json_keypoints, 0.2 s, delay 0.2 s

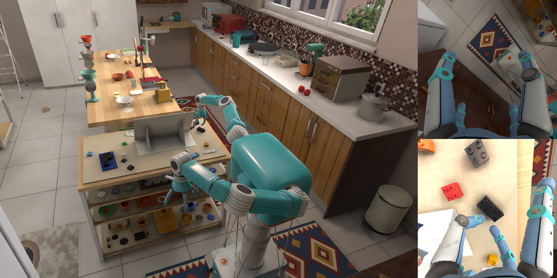R 62 -847 82, 1 0 -100, -55 83 -1, 16, tips 0 -15 123, 95 0 110, 0 15 123, -92 0 112. L 484 33 267, 0 1 -100, 0 -100 -1, 126, tips 0 73 123, 73 0 123, 0 -73 123, -73 0 123. Base. Camera 734 891 1202, -33 -76 -56, -93 37 4
{"right": {"points": [61.1, -846.0, 201.9, 72.1, -861.6, 82.1, 52.3, -831.5, 81.8], "thumb": [0.0, -14.9, 123.3], "index": [94.8, 0.0, 109.9], "middle": [0.0, 14.5, 123.0], "ring": [-92.2, 0.0, 112.0]}, "left": {"points": [483.3, 32.4, 387.1, 483.8, -39.6, 266.5, 483.5, 106.5, 267.8], "thumb": [0.0, 72.7, 123.1], "index": [72.8, 0.0, 123.1], "middle": [0.0, -72.8, 123.1], "ring": [-72.8, 0.0, 123.1]}, "base": [0.0, 0.0, 0.000]}

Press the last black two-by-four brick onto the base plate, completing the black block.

{"right": {"points": [62.0, -847.8, 190.4, 73.0, -864.1, 70.7, 53.3, -833.4, 70.2], "thumb": [0.0, -15.0, 123.4], "index": [96.5, 0.0, 108.3], "middle": [0.0, 14.8, 123.2], "ring": [-95.3, 0.0, 108.8]}, "left": {"points": [482.8, 32.2, 387.7, 483.4, -39.7, 267.0, 483.1, 106.4, 268.3]}}
